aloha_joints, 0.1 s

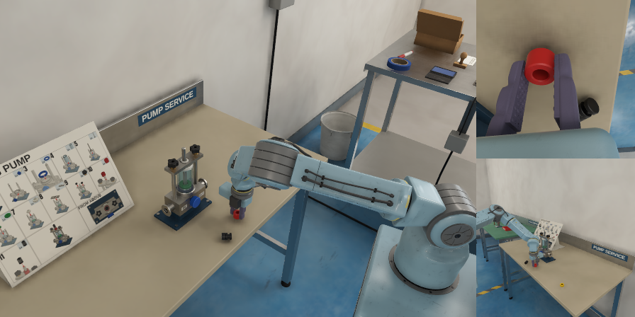R joints -23 74 -50 96 -90 -59 57, 590 -78 804, 0 1 -100, -98 22 1, 24. Torso joints 595. Base. Camera 220 840 1752, 32 -74 -59, -90 -42 5
[-0.399, 1.288, -0.874, 1.681, -1.570, -1.031, 0.993, 0.34, 0.595, 0.000, 0.000, 0.000]

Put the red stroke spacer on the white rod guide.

[-0.415, 1.241, -0.907, 1.691, -1.606, -1.071, 1.034, 0.22, 0.595, 0.000, 0.000, 0.000]
